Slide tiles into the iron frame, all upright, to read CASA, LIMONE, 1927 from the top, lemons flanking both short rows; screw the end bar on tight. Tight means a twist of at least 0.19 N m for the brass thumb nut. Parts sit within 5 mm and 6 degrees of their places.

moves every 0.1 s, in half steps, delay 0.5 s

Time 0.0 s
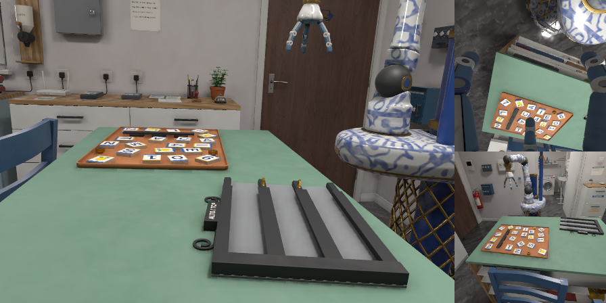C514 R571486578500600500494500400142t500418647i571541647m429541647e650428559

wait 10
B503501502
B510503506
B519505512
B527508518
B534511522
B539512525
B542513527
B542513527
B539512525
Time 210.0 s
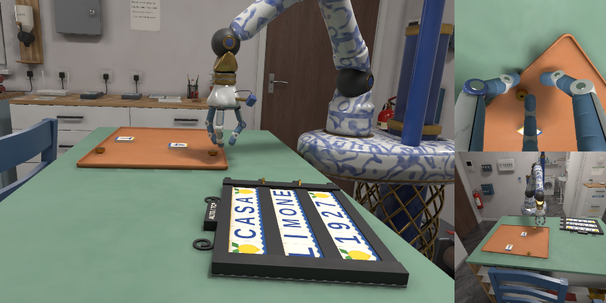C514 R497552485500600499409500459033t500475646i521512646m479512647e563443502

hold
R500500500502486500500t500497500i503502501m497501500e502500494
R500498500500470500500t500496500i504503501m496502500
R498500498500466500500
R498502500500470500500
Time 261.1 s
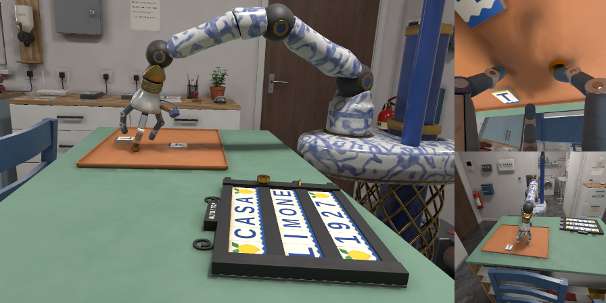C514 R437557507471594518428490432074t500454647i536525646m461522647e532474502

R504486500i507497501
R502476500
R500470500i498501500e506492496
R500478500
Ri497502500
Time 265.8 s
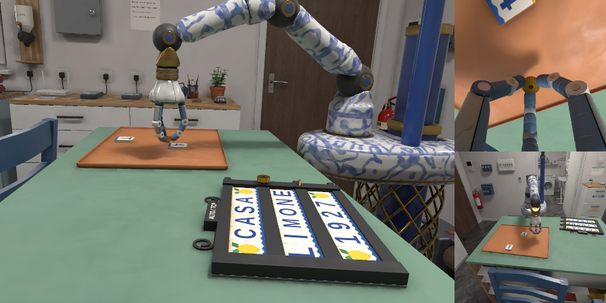C514 R463551482499600500564500423018t500484646i516509646m485508646e537463508

R589498434500448500500i481488488m520491489
R589500434500448500500
R589500434500450498500
R587498434500450498500e530490477
R589500434500448498500
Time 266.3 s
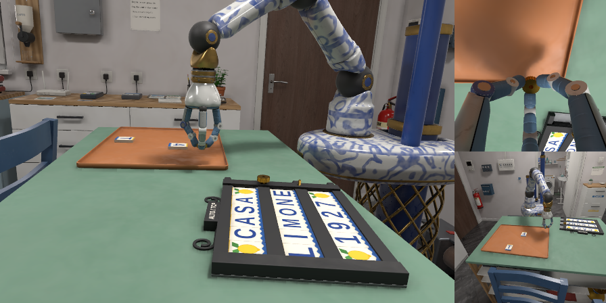C514 R488551464500600500593500463018t500484646i516509646m485508646e550452504

R589500434500448498500
R589498434500450500500
R589498434498450500500
R587500436498450498500
R569508449500460498500
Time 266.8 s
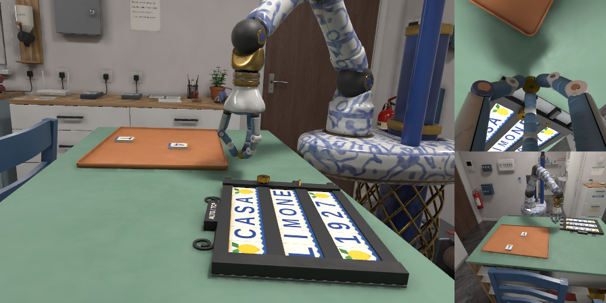C514 R513551446500600500599500511018t500484646i516509646m486508646e559447499

R547516463500472500500
R524512480498486500500
hold
hold
hold
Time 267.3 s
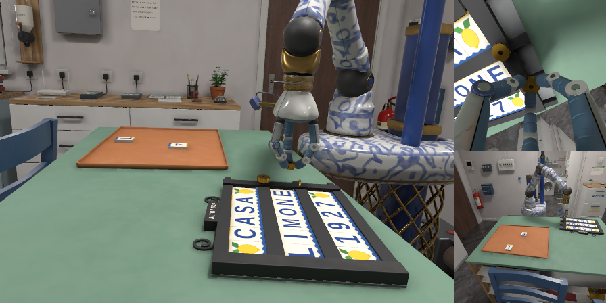C514 R535551429499600500585500553018t500484646i516509646m486508646e565447492

R486500504
R474502508
R478504506
R488504504t500515492i479489487m518491489
R496504502
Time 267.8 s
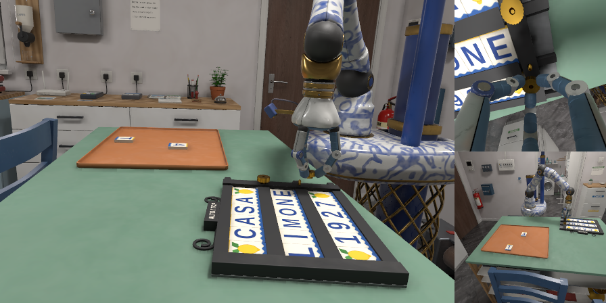C514 R544553422500600500574500567018t500484646i516509646m486508646e566449489

R500504500
R500506500
R500506500
R500506500
R500508500
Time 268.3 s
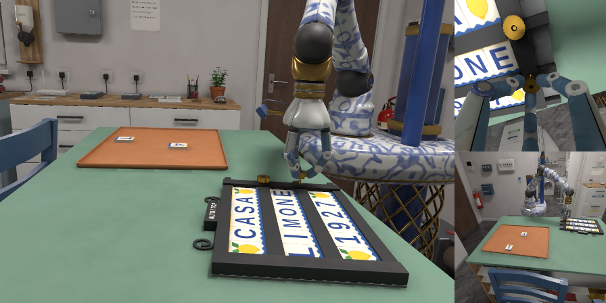C514 R540554423500600500574500567018t500484646i516509646m486508646e564450490

R500508500
hold
R500502500
hold
hold
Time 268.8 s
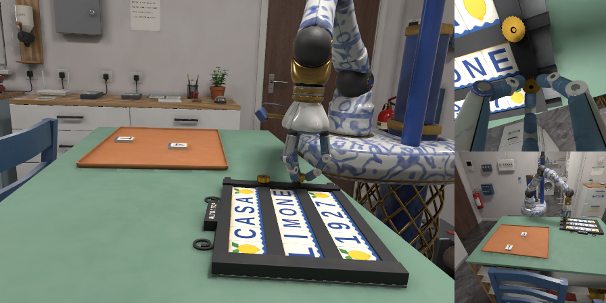C514 R540556423500600500574500567018t500484646i516509646m486508646e563450489

R500502500500514500500t500521488i472483480m527486482
R500502500500532500500t500522486i470482477m529485480
R500502502500564500500e520496488
R500502502500594500500m528485480
R500500502500608500500t500523486i469482476m529484479
R500500502500610500500t501525485i467482474m530484477
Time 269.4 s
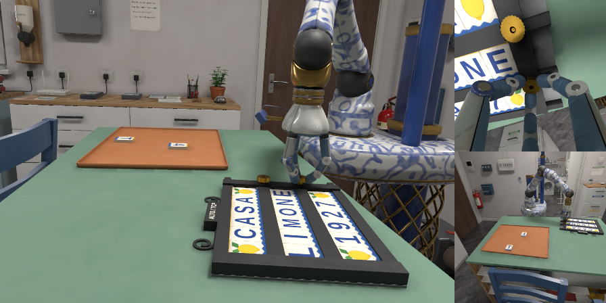C514 R540557423500600500575501566018t500484645i516509646m486509646e563451489

R502502502502610500500t501526484i466481473m531483476
R502502500500608500500
R502502500500608500500e528500483
R502502500500608500500
R502502500500610500500
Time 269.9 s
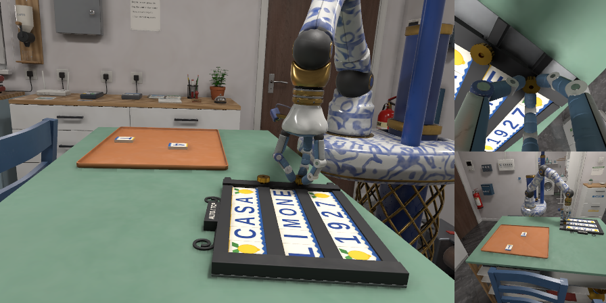C514 R540557423500600500600500507017t500484645i516508645m486508645e568450486

R502502500500608500500
R502502498500608500500
R502502498500608500500e528506481
R502502498500608500500
R502502498500608500500
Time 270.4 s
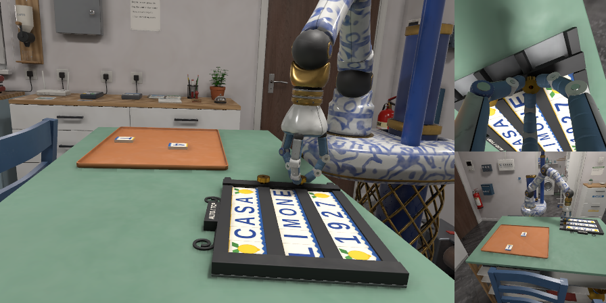C514 R540557424500600500547500412017t500484645i516508645m486508645e575449482

R500502498500610500500
R500502496502608500500
R500502496502608500500e530514479
R500502496500608502500
R498502498500608502500t501526484m532485476
